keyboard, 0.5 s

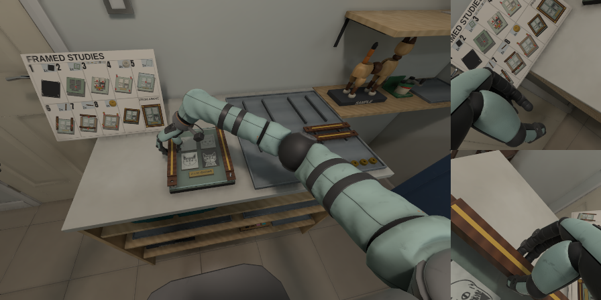R -169 452 375, -3 100 1, -99 -3 -14, 22, tips 11 21 104, 19 56 106, 5 57 106. L -507 336 199, 0 100 0, -5 0 -100, 11, tips 13 -23 104, 13 -56 105, 6 -36 62. Base. Head -12 42. Camera 513, 2 76 65, 100 -3 0

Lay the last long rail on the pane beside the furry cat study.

R> f5 x15 L> x1
